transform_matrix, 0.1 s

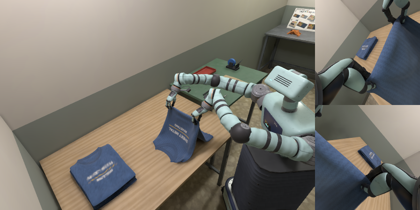R 664 -258 231, 4 3 -100, 78 63 4, 0, tips 15 34 103, 19 47 105, 4 47 105. L 528 -94 231, 4 5 -100, -94 -33 -6, 3, tips 13 -25 105, 18 -41 105, 3 -41 106. Base. Camera 730 749 1027, 2 -80 -61, -100 3 -7
right matrix: -0.628 0.777 0.035 0.664 0.778 0.628 0.025 -0.258 -0.002 0.043 -0.999 0.231; gripper: 0.000; thumb: 0.015 0.034 0.103; index: 0.019 0.047 0.105; middle: 0.004 0.047 0.105
left matrix: 0.335 -0.941 0.042 0.528 -0.942 -0.333 0.047 -0.094 -0.031 -0.056 -0.998 0.231; gripper: 0.003; thumb: 0.013 -0.025 0.105; index: 0.018 -0.041 0.105; middle: 0.003 -0.041 0.106
base: 0.000 0.000 0.000

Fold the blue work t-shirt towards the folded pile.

right matrix: -0.618 0.784 0.063 0.662 0.786 0.616 0.046 -0.254 -0.002 0.078 -0.997 0.261; thumb: 0.016 0.060 0.088; index: 0.016 0.026 0.094; middle: 0.004 0.035 0.099
left matrix: 0.318 -0.946 0.061 0.530 -0.948 -0.316 0.048 -0.087 -0.026 -0.073 -0.997 0.260; gripper: 0.000; thumb: 0.017 -0.062 0.087; index: 0.015 -0.018 0.092; middle: 0.005 -0.029 0.098
